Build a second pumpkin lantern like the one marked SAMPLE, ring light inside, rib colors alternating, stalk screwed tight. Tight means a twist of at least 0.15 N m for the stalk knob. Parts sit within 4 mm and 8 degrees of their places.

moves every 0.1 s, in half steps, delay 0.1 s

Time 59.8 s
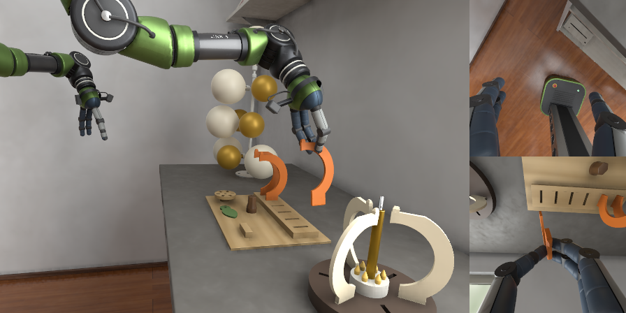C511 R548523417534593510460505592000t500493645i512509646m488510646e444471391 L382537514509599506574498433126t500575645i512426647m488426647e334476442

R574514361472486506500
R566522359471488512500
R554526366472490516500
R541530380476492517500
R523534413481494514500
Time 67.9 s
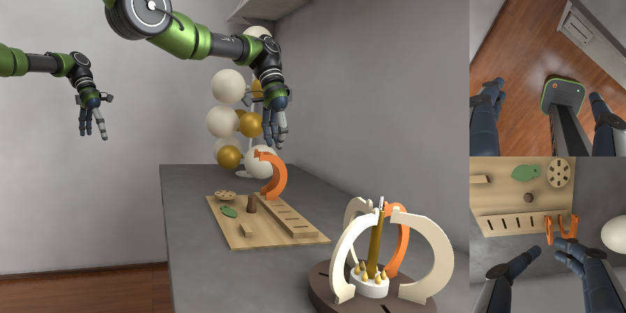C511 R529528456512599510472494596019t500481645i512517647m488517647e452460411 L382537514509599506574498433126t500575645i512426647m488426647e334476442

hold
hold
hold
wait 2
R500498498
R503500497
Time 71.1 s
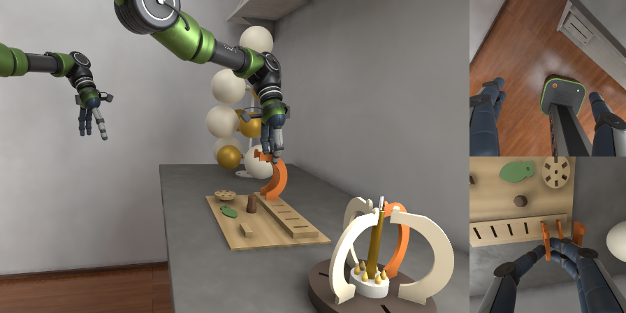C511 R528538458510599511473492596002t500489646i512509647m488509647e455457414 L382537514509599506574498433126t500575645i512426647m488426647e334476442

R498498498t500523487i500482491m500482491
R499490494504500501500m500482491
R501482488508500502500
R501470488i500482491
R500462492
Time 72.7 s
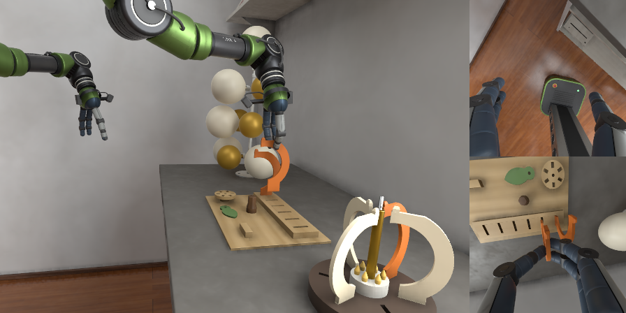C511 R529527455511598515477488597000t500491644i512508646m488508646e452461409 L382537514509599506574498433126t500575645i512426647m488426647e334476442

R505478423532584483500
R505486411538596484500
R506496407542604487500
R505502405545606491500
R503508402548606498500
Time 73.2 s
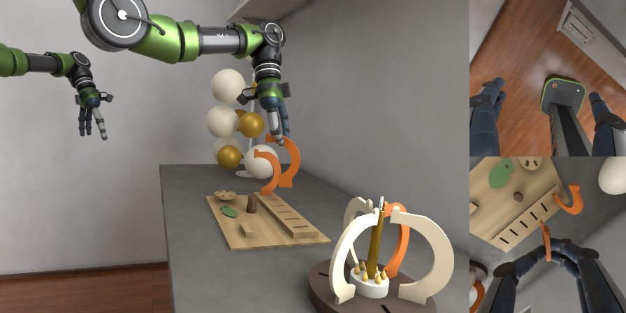C511 R530523441534591523530466589000t500491644i512508646m488508646e444469397 L382537514509599506574498433126t500575645i512426647m488426647e334476442

R501510402550604505500
R499510402551604511500
R497508401550604515500
R496502399549604521500
R492500398548602525500
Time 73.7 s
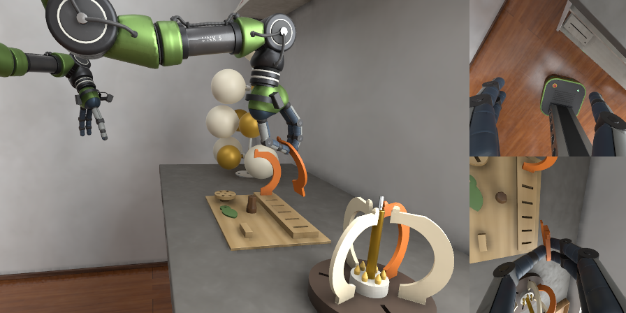C511 R532525419549584521582447522000t500491644i512508646m488508646e436474383 L382537514509599506574498433126t500575645i512426647m488426647e334476442

R490496397547602529500
R488494397546602531500
R488492395546602533500
R487492393544602534500
R487492391541602536500
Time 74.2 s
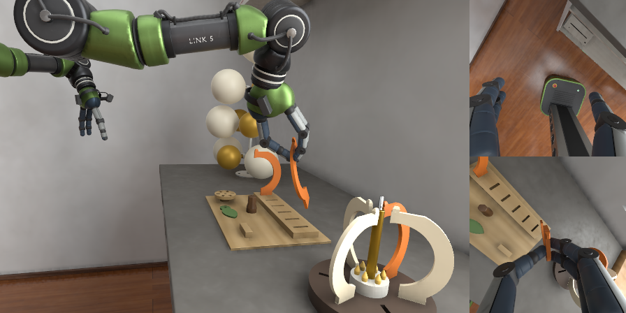C511 R530525400545588515581466453000t500491644i512508646m488508646e433475377 L382537514509599506574498433126t500575645i512426647m488426647e334476442

R490494389541602538500
R492498390539604537500
R497504391537604537500
R503508394535606536500
R508514397533604534500
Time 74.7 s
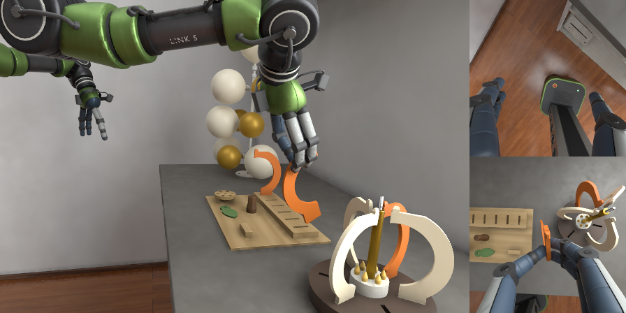C511 R529524375530595513523506403000t500491644i512508646m488508646e432475370 L382537514509599506574498433126t500575645i512426647m488426647e334476442

R513520405528598529500
R514528417523588526500
R511534439517566518500
R507536461510546510500
R503528478505524505500
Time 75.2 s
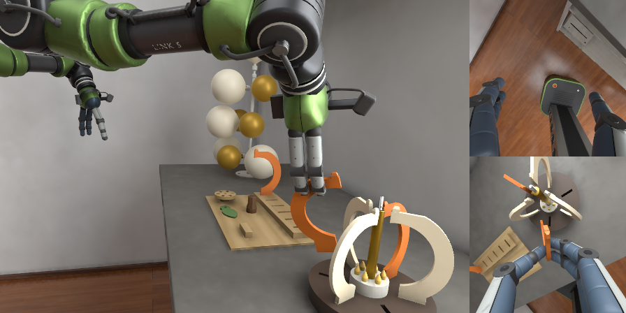C511 R531529359520597515464522409000t500491644i512508646m488508646e433475366 L382537514509599506574498433126t500575645i512426647m488426647e334476442

hold
R497504497500504500500
Rt500521489m500481491
R496498499
hold
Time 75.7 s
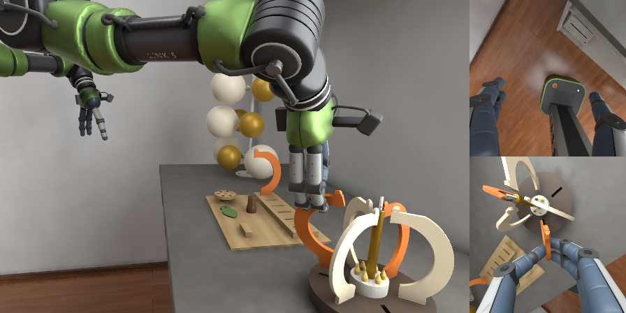C511 R532533357519597515453523415000t500491644i512508646m488508646e433475366 L382537514509599506574498433126t500575645i512426647m488426647e334476442

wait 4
R498504502498496500500
R498510502497494497500
R496512501497494497500
R494508499
R492504498
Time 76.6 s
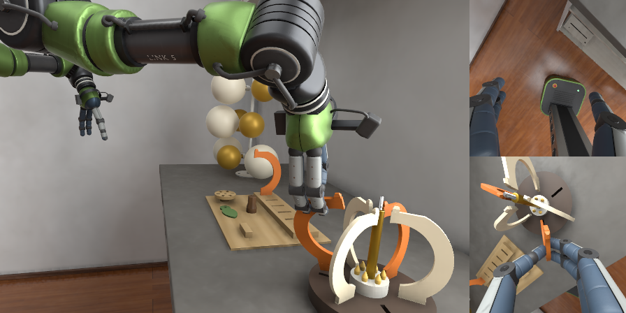C511 R532534357520597514456522413000t500491644i512508646m488508646e433475366 L382537514509599506574498433126t500575645i512426647m488426647e334476442

R491502496
R490500498498500502500
R491498502495500503500
R499496514486500507500
R510494529475500513500
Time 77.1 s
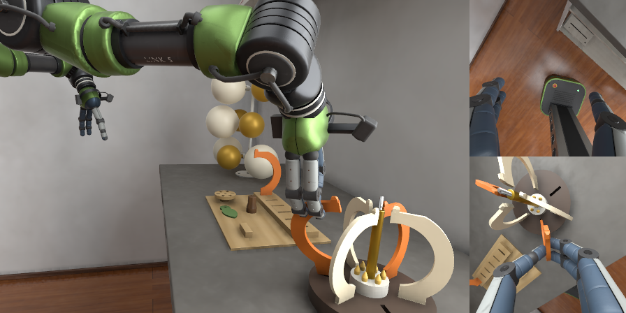C511 R531535356519597513456520413000t500491644i512508646m488508646e433475366 L382537514509599506574498433126t500575645i512426647m488426647e334476442

R522492538469498520500
R533492538469498528500
R545496530476498536500
R553498522485498540500
R551500509493498539500
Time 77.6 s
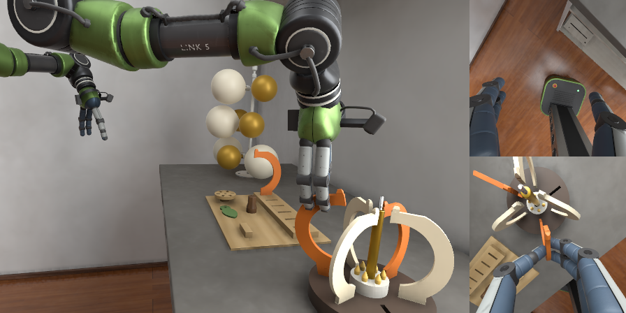C511 R536535363502600494456495410000t500491644i512508646m488508646e446471368 L382537514509599506574498433126t500575645i512426647m488426647e334476442

R543502501501498533500
R527500498504500521500
R511498496502500511500
R500496498501500504500
hold
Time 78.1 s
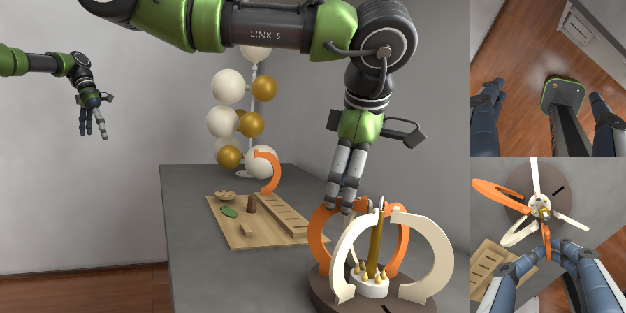C511 R543536363483598493458487410000t500491644i512508646m488508646e461463366 L382536514509599506574498433126t500575645i512426647m488426647e334476442

hold
hold
R498502500
R498508500
R497510497
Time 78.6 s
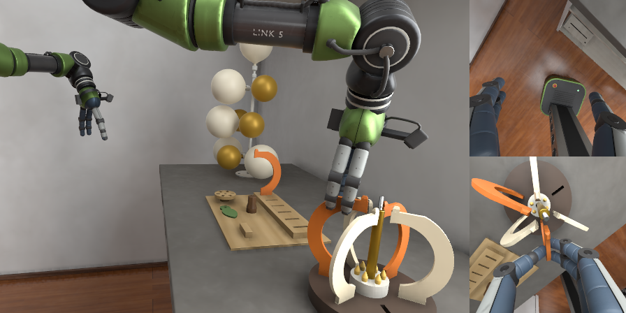C511 R543536363483598493458487410000t500491644i512508646m488508646e461463366 L382537514509599506574498433126t500575645i512426647m488426647e334476442

R495510495
R493506492
Rt500515492i500486493m500485492
R495500497t500505498i500495498m500495498
Rt500499500i500501500m500501500
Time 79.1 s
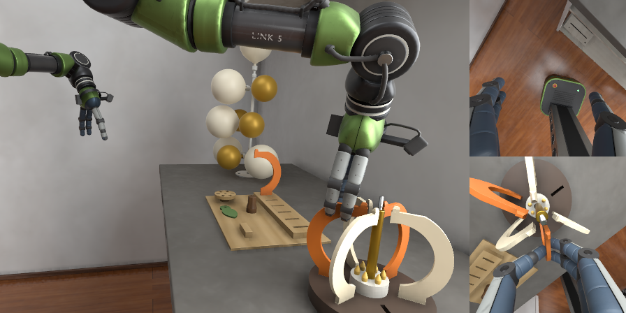C511 R543538362483598493458487410000t500491644i512508646m488508646e461462366 L382537514509599506574498433126t500575645i512426647m488426647e334476442

Rt500498500i500502500m500502500
Rt500497500i500503500m500503500
Rt500496500i500504500m500504500
Rt500495500i500505500m500505500
hold
hold
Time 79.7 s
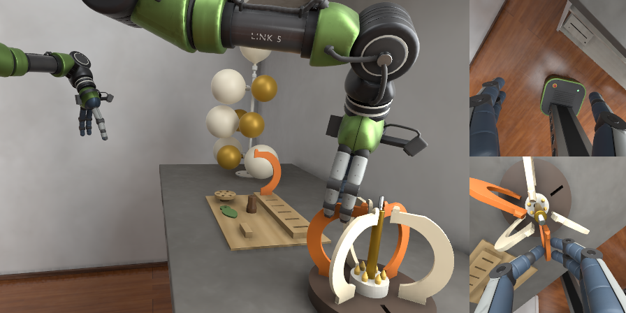C511 R542538362483598493458487410010t500486645i512513647m488513647e461463365 L382537514509599506574498433126t500575645i512426647m488426647e334476442

Rt500499501
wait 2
R497476497
R496456501500500498500
R491438521502496490500
R483434551504490480500t500499500i500502500m500502500
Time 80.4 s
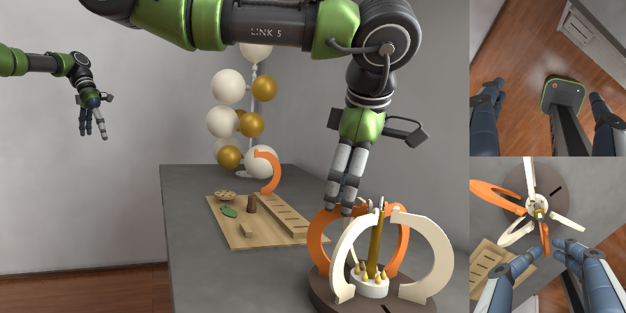C511 R542534362484598494458487410015t500483646i512515647m488515647e461463366 L382537514509599506574498433126t500575645i512426647m488426647e334476442

R474448591506482471500
R467468624510476463500
R462484645511472461500
R462494653510470463500
R464498656507470467500
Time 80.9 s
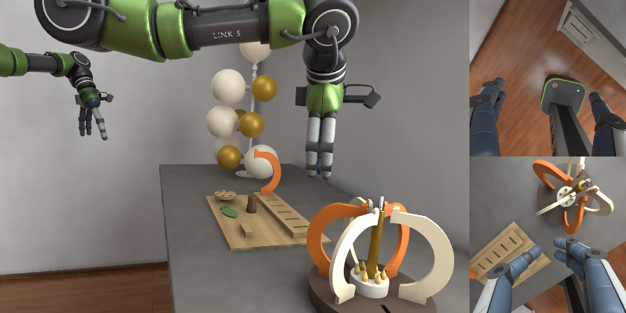C511 R537526386509600499472501404018t500482646i512517647m488517647e441473374 L382537514509599506574498433126t500575645i512426647m488426647e334476442

R466500654506470473500
R468500655502470480500
R470500655499470485500
R472500656496470491500
R474502656493472494500
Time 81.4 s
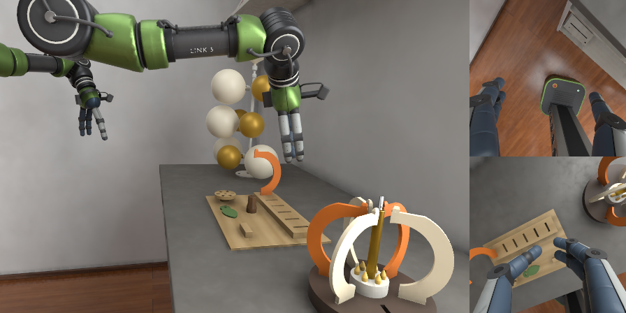C511 R532526415522598502491504400018t500482646i512517647m488517647e434475379 L382537514509599506574498433126t500575645i512426647m488426647e334476442

R476500656490472498500
R475500658487472503500
R477496659484472507500
R478496657481474510500
R480494645479476510500
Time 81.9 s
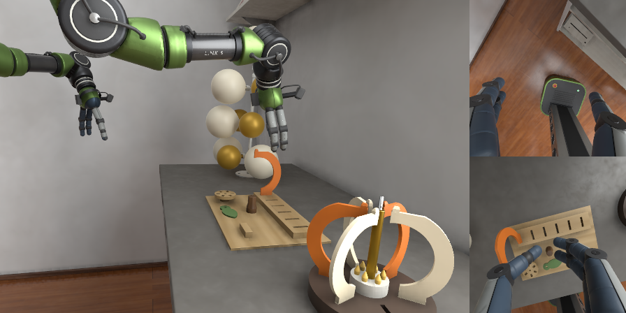C511 R527527450520598497513494401018t500482646i512517647m488517647e442471393 L382537514509599506574498433126t500575645i512426647m488426647e334476442

R482496627479480510500
R485506595484484509500
R488516563490490506500
R493516531
R497508512500498502500
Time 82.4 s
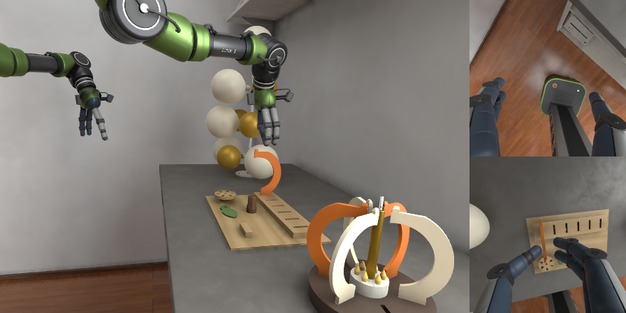C511 R525529469516598488524484404018t500482646i512517647m488517647e451463406 L382537514509599506574498433126t500575645i512426647m488426647e334476442

R498502502
hold
hold
hold
R500516498
R503534497
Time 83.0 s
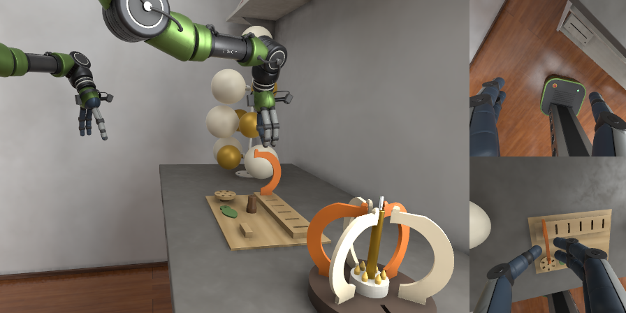C511 R524529469515598488524484404018t500482646i512517647m488517647e452462407 L382537514509599506574498433126t500575645i512426647m488426647e334476442

R503542495
R503540497
R501530496
R498522498
hold
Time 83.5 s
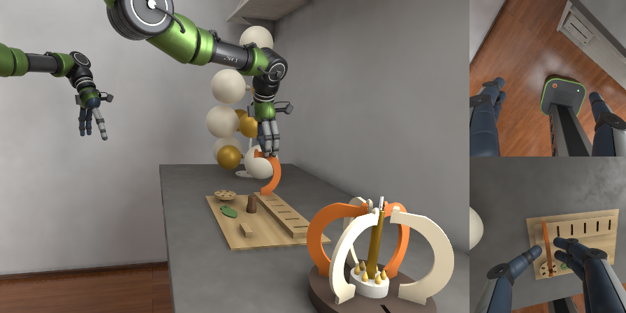C511 R525537469515598488524484404018t500482646i512517647m488517647e453461408 L382537514509599506574498433126t500575645i512426647m488426647e334476442

hold
hold
R498498498t500505500i500496500m500495500
Rt500506500i500495500
Ri500495500m500495500
Rt500506500i500495500m500494500
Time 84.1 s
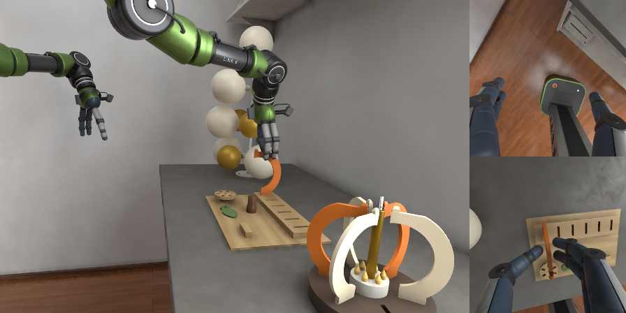C511 R525538469515598488524484404012t500485646i512515647m488514647e454461408 L382537514509599506574498433126t500575645i512426647m488426647e334476442

Rt500506500i500495500m500494500
Rt500506500i500495500m500494500
Rt500502499i500499499m500498499
Rt500510495i500493497m500492496
Rt500518489i500486493m500485492
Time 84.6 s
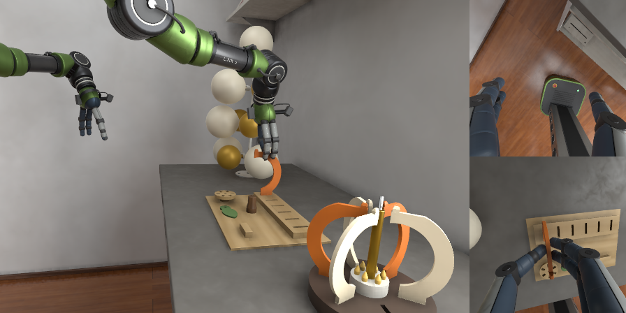C511 R525538469515598488524484404003t500490646i512511647m488510648e454461408 L382537514509599506574498433126t500575645i512426647m488426647e334476442

Rt500524485i500481491m500480490
Rt500523487
R499490494504500501500
R500482490508500500500t500521488
R500470490
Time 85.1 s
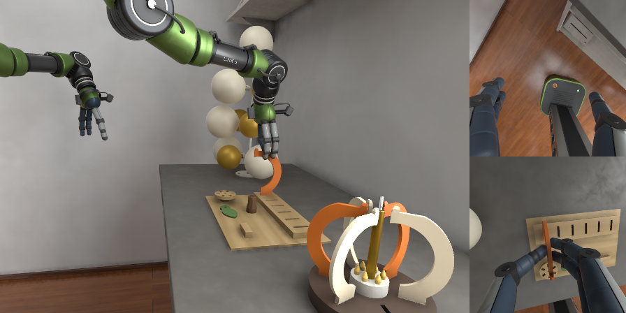C511 R525537468515598490524486404000t500493645i512510646m488509647e453462407 L382537514509599506574498433126t500575645i512426647m488426647e334476442

R500462492
R499458496
R498462498
R498472498
hold
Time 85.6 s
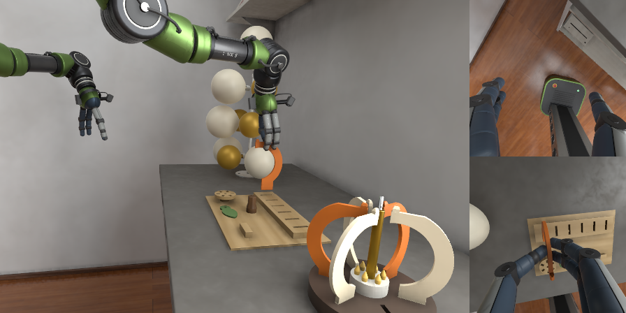C511 R526530468515598492524488404000t500493645i512510646m488509647e452463405 L382537514509599506574498433126t500575645i512426647m488426647e334476442

hold
hold
hold
R501482486502504498500
R505466468505508497500
R510456435510518492500
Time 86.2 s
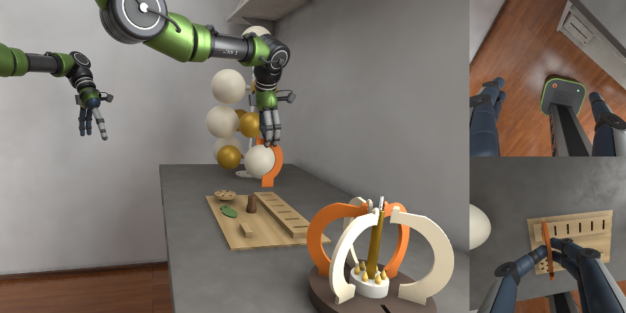C511 R526528467515598492523488403000t500493645i512510646m488509647e451464404 L382537514509599506574498433126t500575645i512426647m488426647e334476442

R518452401515528489500
R522452370518538485500
R526450352520544484500
R528452344520546484500
R528452342518548485500
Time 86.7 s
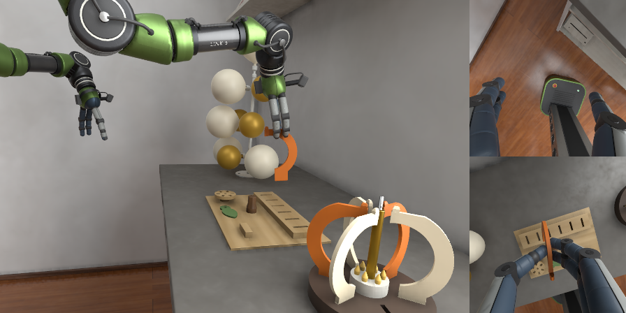C511 R531517441524597499497500400000t500493644i512510646m488509647e439473388 L382537514509599506574498433126t500575645i512426647m488426647e334476442

R528452342517548487500
R528454342515550487500
R531454341515550489500
R531454341515550489500
R533452341515548489500
